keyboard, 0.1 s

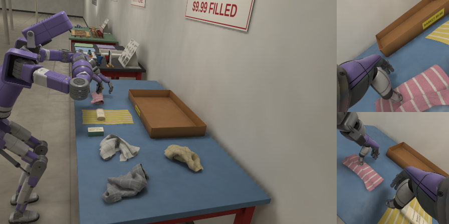R -419 576 1648, -13 99 4, 85 9 51, 39, tips 15 20 124, 21 74 126, 4 74 125, -13 74 122. L -393 643 1852, 0 100 -3, -96 -1 -29, 70, tips 15 -5 125, 21 -89 126, 4 -89 125, -13 -90 121. Base. Camera 694, 5 37 93, 99 -12 0

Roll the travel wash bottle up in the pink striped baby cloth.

L> f1 z3
